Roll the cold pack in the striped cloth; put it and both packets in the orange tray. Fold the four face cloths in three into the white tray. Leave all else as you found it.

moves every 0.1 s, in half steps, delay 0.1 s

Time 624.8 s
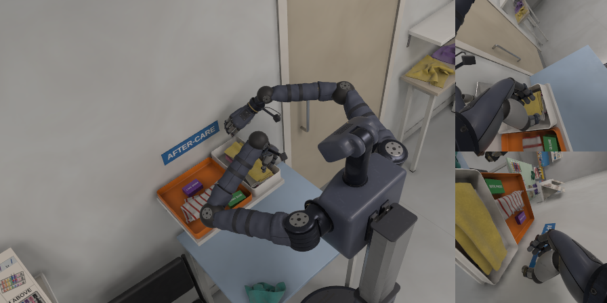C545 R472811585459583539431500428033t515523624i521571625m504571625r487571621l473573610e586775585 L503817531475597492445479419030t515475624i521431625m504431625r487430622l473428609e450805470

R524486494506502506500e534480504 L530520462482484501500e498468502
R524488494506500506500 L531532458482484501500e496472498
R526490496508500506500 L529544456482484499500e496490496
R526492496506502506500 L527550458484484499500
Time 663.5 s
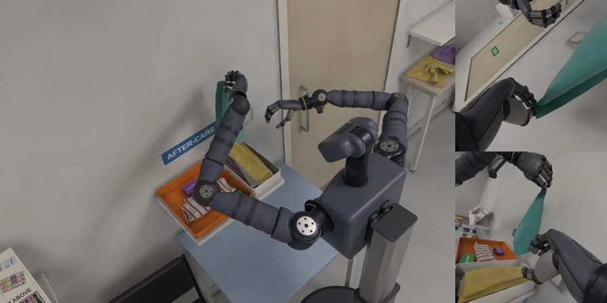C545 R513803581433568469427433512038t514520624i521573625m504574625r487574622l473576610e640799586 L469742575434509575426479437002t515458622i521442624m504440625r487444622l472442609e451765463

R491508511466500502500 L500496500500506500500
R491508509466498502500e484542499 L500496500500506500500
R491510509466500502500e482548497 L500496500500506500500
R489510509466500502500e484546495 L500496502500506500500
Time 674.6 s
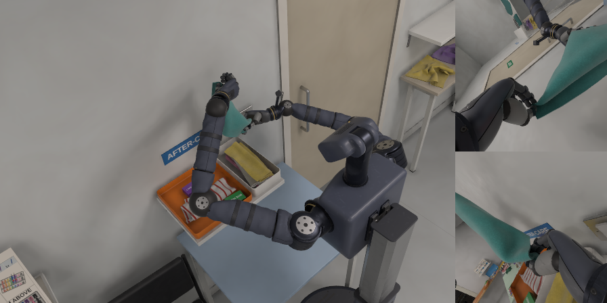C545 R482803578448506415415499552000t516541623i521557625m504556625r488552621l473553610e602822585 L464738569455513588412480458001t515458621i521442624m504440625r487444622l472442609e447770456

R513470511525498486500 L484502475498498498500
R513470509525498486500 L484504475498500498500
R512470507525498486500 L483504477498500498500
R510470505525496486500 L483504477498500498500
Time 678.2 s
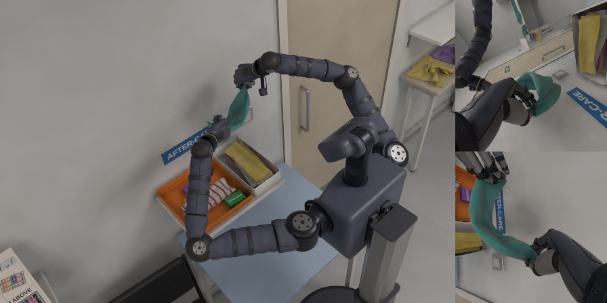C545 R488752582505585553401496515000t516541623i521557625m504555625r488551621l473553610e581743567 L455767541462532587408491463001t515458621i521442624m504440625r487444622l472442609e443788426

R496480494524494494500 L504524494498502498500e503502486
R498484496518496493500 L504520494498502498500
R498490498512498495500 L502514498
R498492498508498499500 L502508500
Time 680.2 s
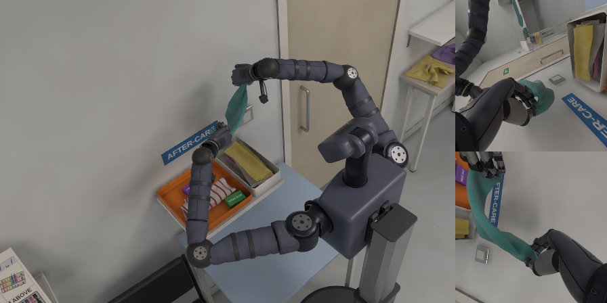C545 R487747581507571570401500510000t516541623i521557625m504555625r488551621l473553610e580740563 L456774540464534587407493464001t515458621i521442624m504440625r487444622l472442609e443790422

hold
hold
hold
hold
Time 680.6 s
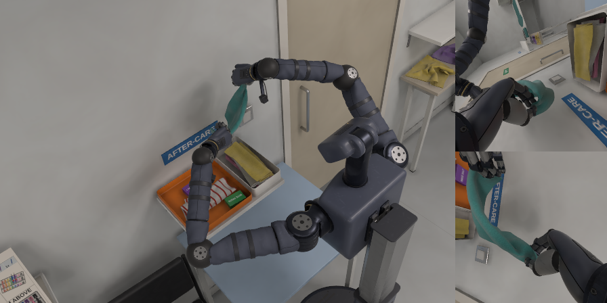C545 R487747581507571570401500510000t516541623i521557625m504555625r488551621l473553610e580740563 L456774540464534587407493464001t515458621i521442624m504440625r487444622l472442609e443790422

hold
hold
hold
L500498498
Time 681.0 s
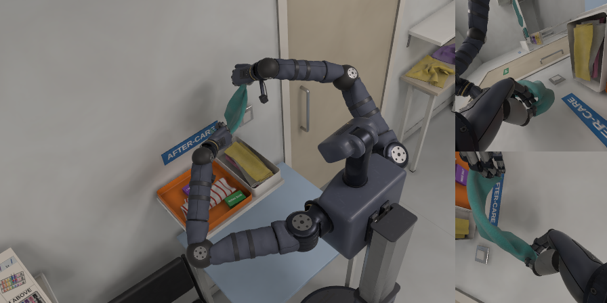C545 R487747581507571570401500510000t516541623i521557625m504555625r488551621l473553610e580740563 L456774540464534587407493464001t515458621i521442624m504440625r487444622l472442609e443790422

hold
Lt500499500i499502500
L500498500t500503501i499500500m500499500r500497500l500497500
Lt500510503i500495501m500496501r500492500l500492500
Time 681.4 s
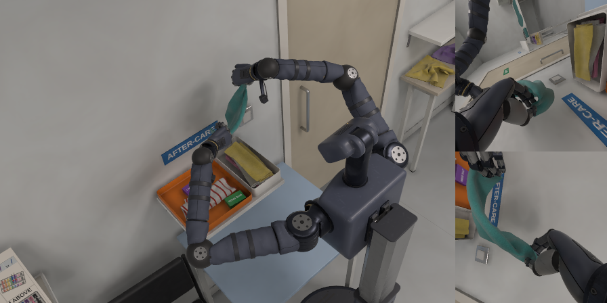C545 R487747581507571570401500510000t516541623i521557625m504555625r488551621l473553610e580740563 L456773539464534587407493464002t515458622i521442624m504440625r487444622l472442609e443790422

L500498500t500512503i500493501m500495501r500491500
Ll500494500
Lt500505500
hold
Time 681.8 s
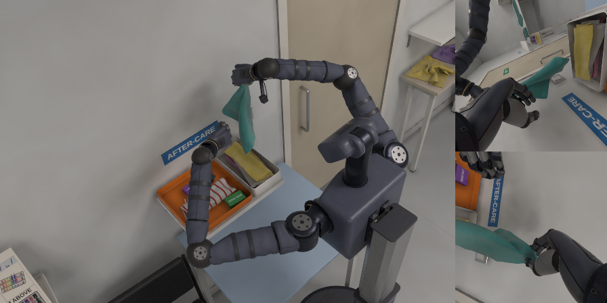C545 R487747581507571570401500510000t516541623i521557625m504555625r488551621l473553610e580740563 L456773539464534587407493464019t515470625i521436625m504435625r487435622l472434609e443790422

hold
Lt500503500i500497500m500497500r500497500l500497500
L500498498
hold
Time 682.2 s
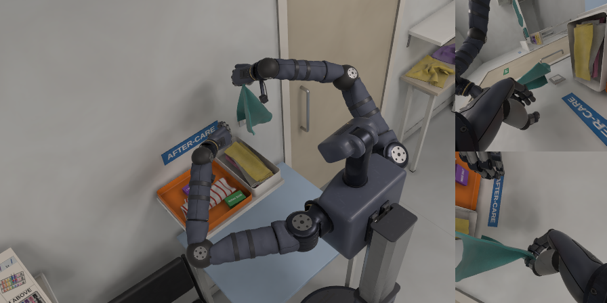C545 R487747581507571570401500510000t516541623i521557625m504555625r488551621l473553610e580740563 L456773539464534587407493464024t515472624i521434625m504434625r487433622l472431609e443790422

hold
L500500500t500503500i500497500m500497500r500497500l500497500
L498500500
hold
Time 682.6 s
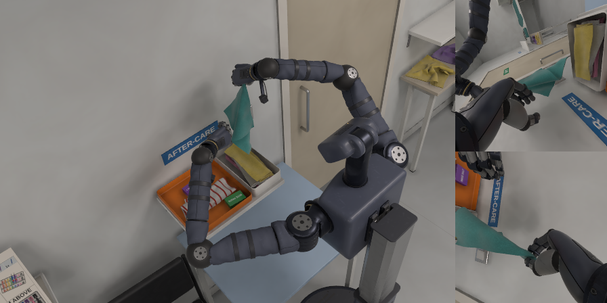C545 R487747581507571570401500510000t516541623i521557625m504555625r488551621l473553610e580740563 L456773539464534587407493464029t515475624i521431625m504431626r487430622l472429609e443790422

hold
R500500500502500500500
R500500500502498500500 L502500498
R502500500504494502500 L504502496t500501500i500499500m500499500l500499500
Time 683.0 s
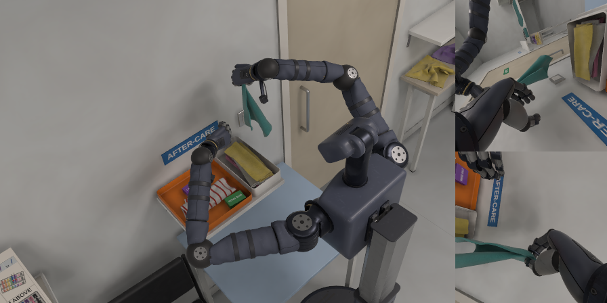C545 R487747582507570571401500510000t516541623i521557625m504555625r488551621l473553610e580740563 L455773539464534587407493464031t515476624i521430625m504430626r487429622l472427609e443790422

R502500500508490503500 L506506492502500498500
R502500500512488503500e523498513 L509510491502502498500t500502500r500499500l500499500
R502500500516484505500 L511514489l500499500
R502502500516482507500 L511514489502502498500i500499500m500499500r500498500l500499500
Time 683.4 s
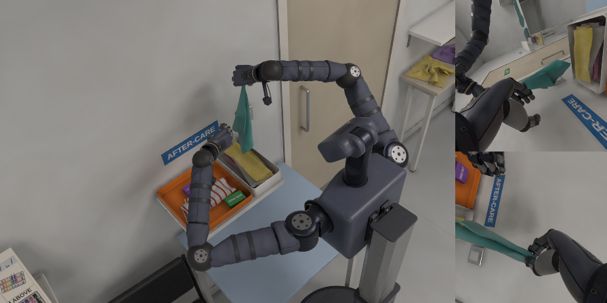C545 R487747582500565576400497502000t516541623i521557625m504555625r488551621l473553610e583740565 L457774538465533588407494465034t515477624i521429625m504429626r487428622l472426609e444790420

R502504502516482507500 L511516489502502498500r500499500l500499500
R502502502516482505500 L511516491502502498500
R502502502516482505500t500507498 L511516491502502500500
R502502502516482507500 L509516491502502500500t500501500l500499500
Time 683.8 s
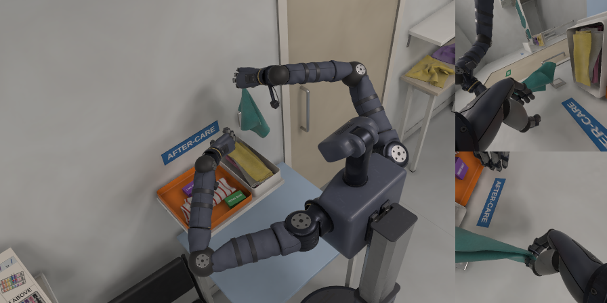C545 R487747582486555582401493488000t516542623i521557625m504555625r488551621l473553610e589742570 L459778535467532589406495466035t515478624i521428625m504428626r487427622l473425609e445792416

R502502502516482507500 L509516491504502498500
R502502500516482505500 L510518493
R502502500516482505500i499493498l500499500 L510520493502502500500
R500502502516482505500 L512520495502502500500
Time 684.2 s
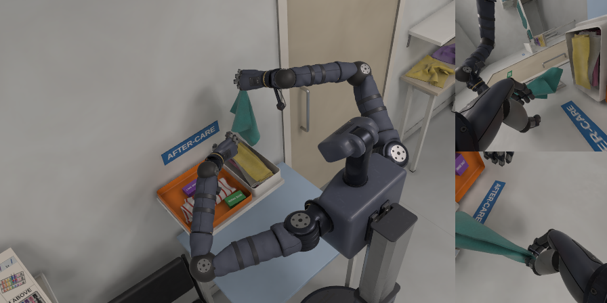C545 R487747583472544585404491473000t516542623i521557625m504555625r488551621l473553610e595746574 L461782533468531590406497467036t515479624i521428625m504428626r487427622l473425609e446793412

R502502504516482505500m500497499 L514520497504502498500
R502502504516482507500t500507498 L516522499504502498500
R502502504516482507500 L518522501502502500500
R502502504516482505500t500508497r500499500 L520524501502502500500
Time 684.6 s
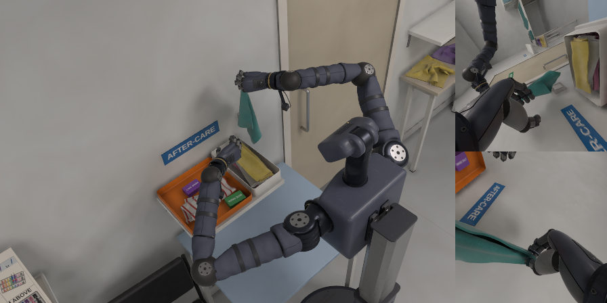C545 R486747583459532585409490459000t516542623i521557626m504554625r488551621l473552610e600750578 L464786533469528591405498469036t515479624i521428625m504428626r487427622l473425609e447795409

R502502504516482505500l500499500 L520524503504502500500
R500504502516482505500m500497498e525516512 L520524503504502498500
R500502504516482507500 L520524505504502498500
R502502502514482505500 L520524505l500501500
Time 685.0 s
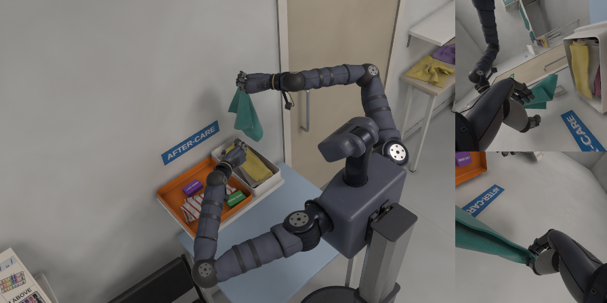C545 R486747584446520582416492446000t516542623i521557626m504554625r488550621l473551610e605754581 L469791534471526592405499470036t515479624i521428625m504428626r487427622l473425609e447796408

R502502504512486505500i500492498 L518520505502502500500
R502502504510490505500 L514514505
R500502502506494502500 L510512503502500500500
R498500500504496500500
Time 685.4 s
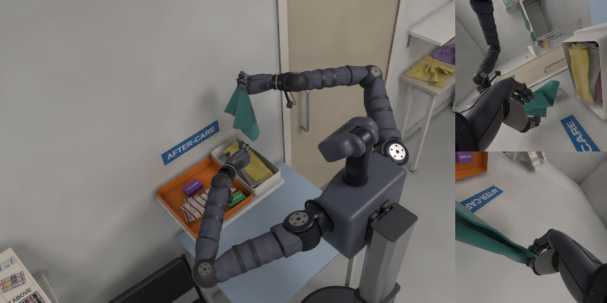C545 R486747585438511578422494438000t516542623i521557626m504554625r488550621l473551610e609758583 L472795535471525593404500471036t515479624i521428625m504428626r487427622l473425609e447797409

L502502500
L500500500
R502500500
hold
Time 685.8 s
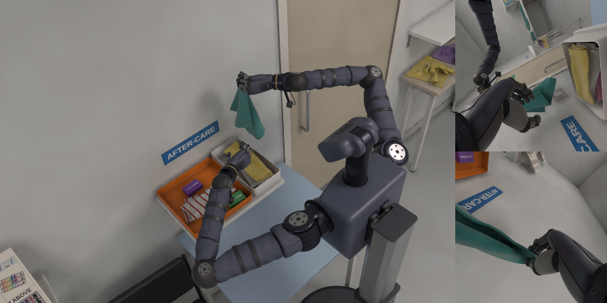C545 R485747584437510577422495437000t516542623i521557626m504554625r488550621l473551610e609758584 L472796535471524593404500470036t515479624i521428625m504428626r487427622l473425609e447798409

hold
hold
hold
hold
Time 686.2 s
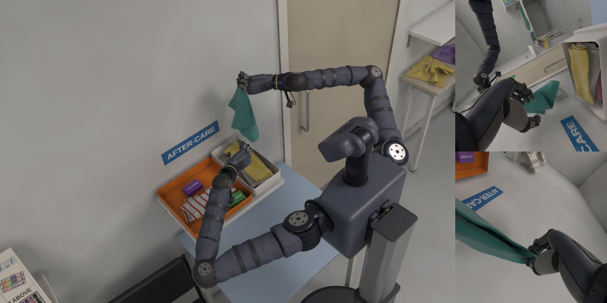C545 R486747585437510577422495437000t516542623i521557626m504554625r488550621l473551610e609759584 L472796535471524593404500470036t515479624i521428625m504428626r487427622l473425609e447798409

hold
hold
hold
hold
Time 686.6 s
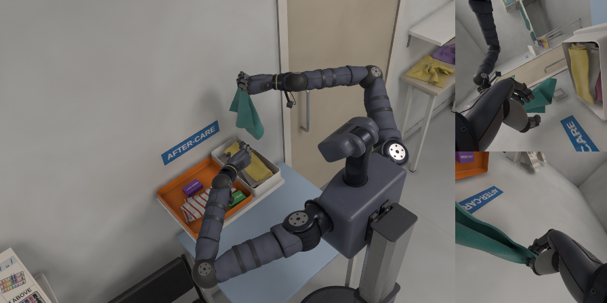C545 R485747585437510577422495437000t516542623i521557626m504554625r488550621l473551610e609759584 L472796535471524593404500470036t515479624i521428625m504428626r487427622l473425609e447798409

hold
hold
hold
hold
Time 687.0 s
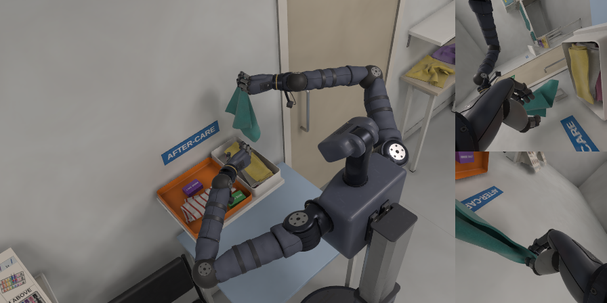C545 R485747584437510577422495437000t516542623i521557626m504554625r488550621l473551610e609759584 L472796535471524593404500470036t515479624i521428625m504428626r487427622l473425609e447798409

hold
hold
hold
hold
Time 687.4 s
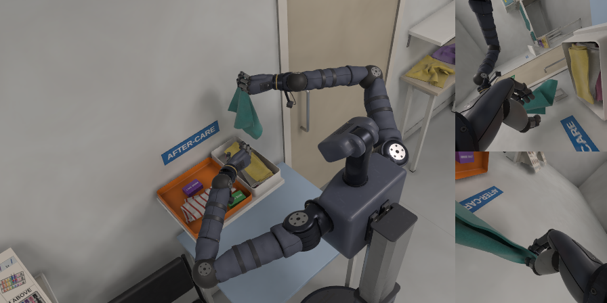C545 R485747585437510577422495437000t516542623i521557626m504554625r488550621l473551610e609759584 L472796535471524593404500470036t515479624i521428625m504428626r487427622l473425609e447798409

hold
hold
hold
hold
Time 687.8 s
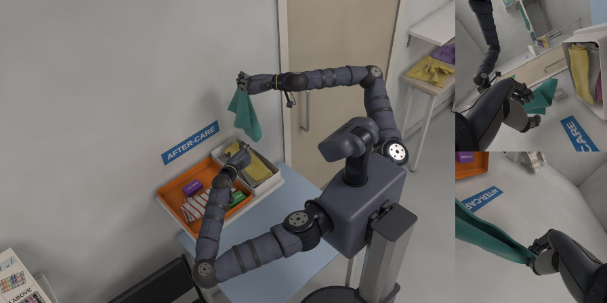C545 R485747585437510577422495437000t516542623i521557626m504554625r488550621l473551610e609759584 L472796535471524593404500470036t515479624i521428625m504428626r487427622l473425609e447798409

hold
hold
hold
hold
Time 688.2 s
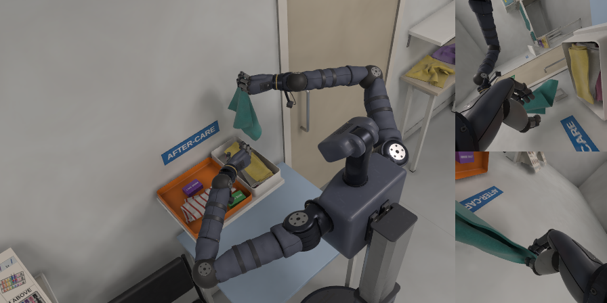C545 R485747585437510577422495437000t516542623i521557626m504554625r488550621l473551610e609759584 L472796535471524593404500470036t515479624i521428625m504428626r487427622l473425609e447798409

hold
hold
hold
hold
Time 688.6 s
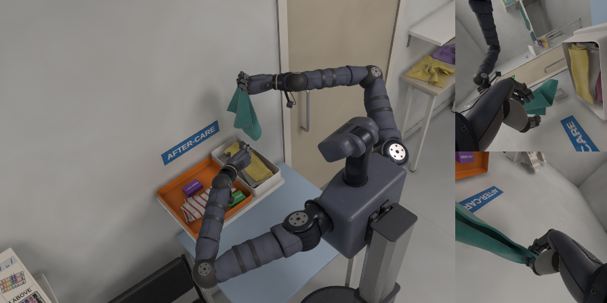C545 R485747585437510577422495437000t516542623i521557626m504554625r488550621l473551610e609759584 L472796535471524593404500470036t515479624i521428625m504428626r487427622l473425609e447798409

hold
hold
hold
hold
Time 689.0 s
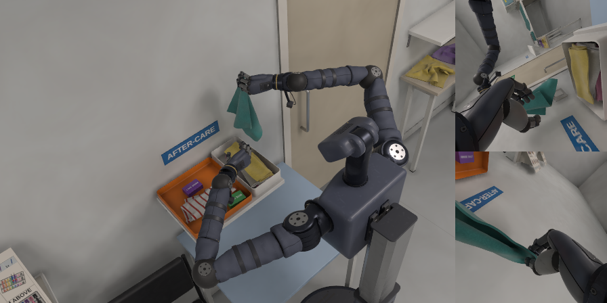C545 R485747585437510577422495437000t516542623i521557626m504554625r488550621l473551610e609759584 L472796535471524593404500470036t515479624i521428625m504428626r487427622l473425609e447798409

hold
hold
hold
hold
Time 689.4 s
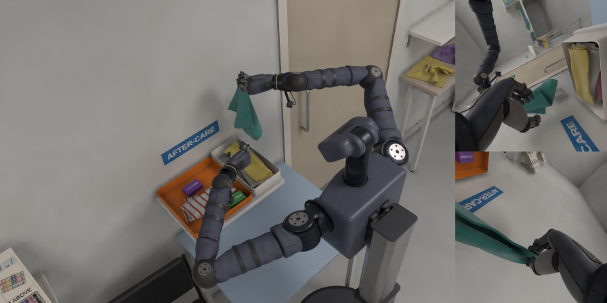C545 R485747585437510577422495437000t516542623i521557626m504554625r488550621l473551610e609759584 L472796535471524593404500470036t515479624i521428625m504428626r487427622l473425609e447798409

hold
hold
hold
hold
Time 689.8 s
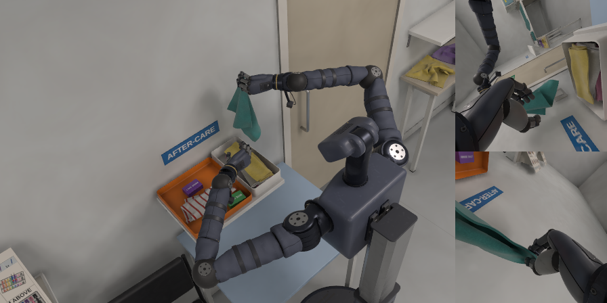C545 R485747585437510577422495437000t516542623i521557626m504554625r488550621l473551610e609759584 L472796535471524593404500470036t515479624i521428625m504428626r487427622l473425609e447798409

hold
hold
hold
hold
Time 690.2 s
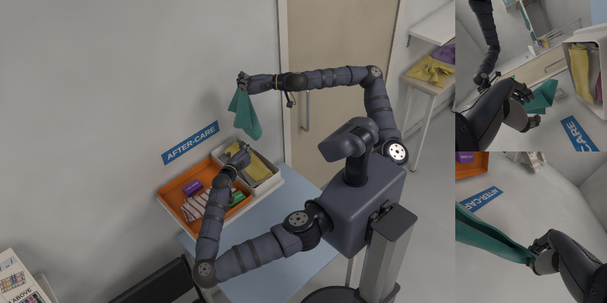C545 R485747585437510577422495437000t516542623i521557626m504554625r488550621l473551610e609759584 L472796535471524593404500470036t515479624i521428625m504428626r487427622l473425609e447798409

hold
hold
hold
hold
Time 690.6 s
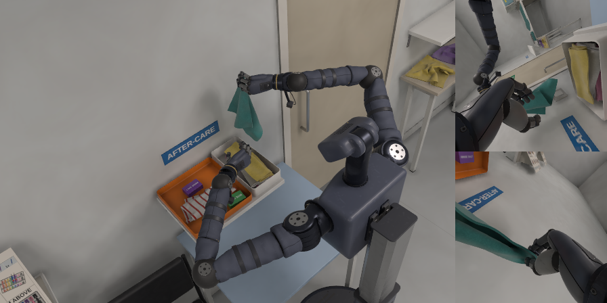C545 R485747585437510577422495437000t516542623i521557626m504554625r488550621l473551610e609759584 L472796535471524593404500470036t515479624i521428625m504428626r487427622l473425609e447798409

hold
L504500502
R500500500 L508500504500498500500
R500500500502500498500 L515504511500494500500
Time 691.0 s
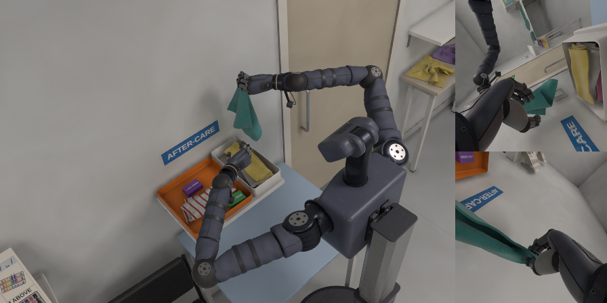C545 R485747584437510577422495437000t516542623i521557626m504554625r488550621l473551610e609759584 L473796536471524593405500470036t515479624i521428625m504428626r487427622l473425609e447798409

R500500502504500496500 L521504515502492500500t500499500
R500500502504500496500 L525502520502490500500
R500500502504502496500 L529504522502490502500
R500498502506502496500 L529504524502490502500e489506539
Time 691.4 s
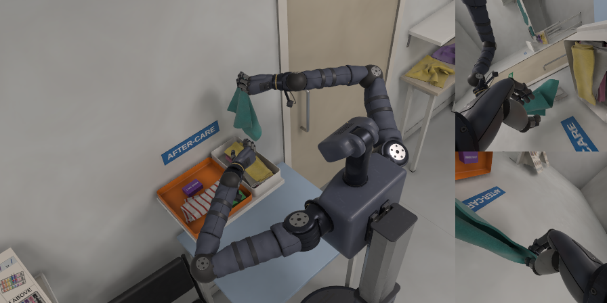C545 R485747585437510577422498437000t516542623i521557626m504554625r488550621l473551610e609758583 L477797539465523591407500464035t515478624i521428625m504428626r487427622l473425609e446797413

R500498502506500494500 L529506522502490500500i500501500m500501500r500501500
R500500502504500494500 L527504522504488500500
R500500502504502496500 L527502522504488500500
R500500502506502496500 L525502524502488502500
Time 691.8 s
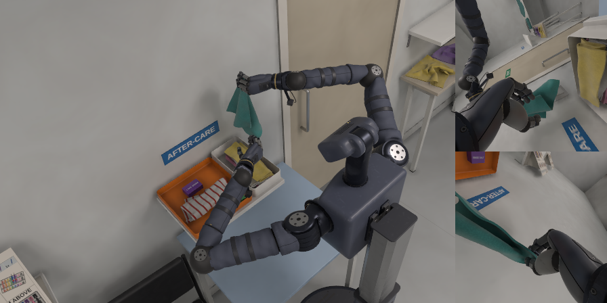C545 R485747585438509578422504438000t516542623i521557626m504554625r488550621l473551610e609756582 L483798544458521588410500457034t515478624i521429625m504429626r487428622l473425609e444801423

R500500502506500496500 L525502524502488502500
R500500502504500496500 L525502524504490500500
R500500502504500494500 L525502524504490502500
R500500502504500494500 L523500523502488502500
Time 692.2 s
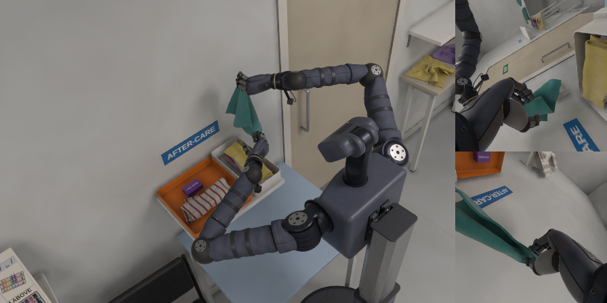C545 R485747586439507579422509439000t516542623i521557626m504554625r488550621l473551610e608755582 L488798550450519585414500449034t515478624i521429625m504429626r487428622l473426609e443807435

R500500502504502496500 L520500525502488502500
R500498502504502496500 L518502529504488502500
R500498502506500496500 L518502529504488502500
R500500502506500496500 L516502529502488502500
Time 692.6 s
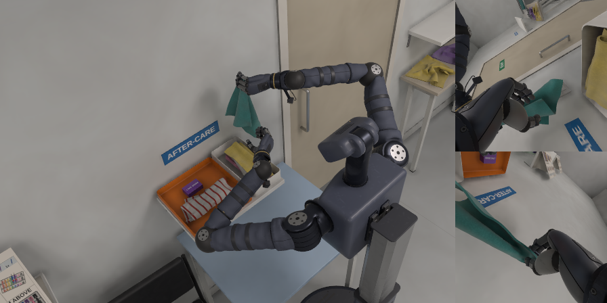C545 R485747586440507580421514440000t516542623i521557626m504554625r488550621l473551610e608753581 L491798555443517580419500442034t515478624i521429625m504429626r487428622l473426609e445812449

R500500502504502496500 L514502529502490502500
R500500502504502496500 L512500525502492502500
R500500500504500496500 L511500519502492500500
R500500500 L505500512502494500500
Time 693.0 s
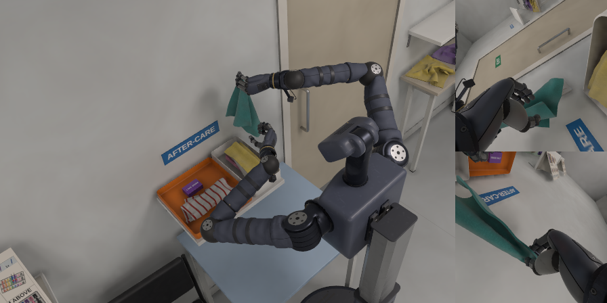C545 R485747587441505580421518441000t516542623i521557626m504554625r488550621l473551610e608752580 L494799561437515576423500436034t515478624i521429625m504429626r487428622l473426609e449815460

L503500508
hold
hold
hold
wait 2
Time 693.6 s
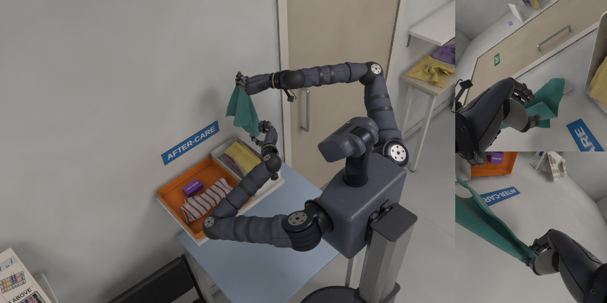C545 R485747587440505580422519441000t516542623i521557626m504554625r488550621l473551610e608752580 L495799563435514575424500434034t515478624i521429625m504429626r487428622l473426609e450816464

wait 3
L500500502500500502500l500501500
L500500506m500501500r500501500l500502500
L499498514498498504500t501496499i500503499m500502499
L499496520494498506500t500497500i500502500m500502500r500502500l500502500
